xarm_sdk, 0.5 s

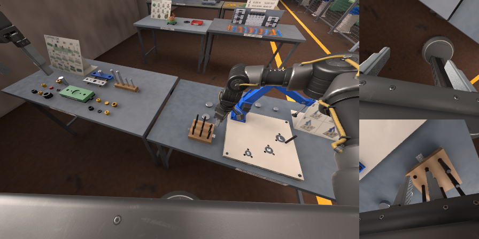R 532 -209 119, 0 0 -100, -76 65 0, 28. L 419 436 491, 0 0 -100, 0 -100 0, 110. Base. Head 2 52. Camera 125 3 668, 61 2 -79, 3 -100 0
right.set_servo_cartesian([532.4, -209.1, 119.4, -180.0, -0.2, -130.8])
right.set_gripper_position(219)
left.set_servo_cartesian([419.5, 435.6, 490.9, 180.0, 0.0, 0.1])
left.set_gripper_position(850)
base.move(0.0, 0.0, 0.0)
head.move(1.8, 52.5)

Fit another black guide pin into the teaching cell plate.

right.set_servo_cartesian([537.3, -173.1, 77.7, -179.9, -0.2, -137.7])
left.set_servo_cartesian([419.7, 435.0, 491.6, 180.0, 0.0, 0.0])
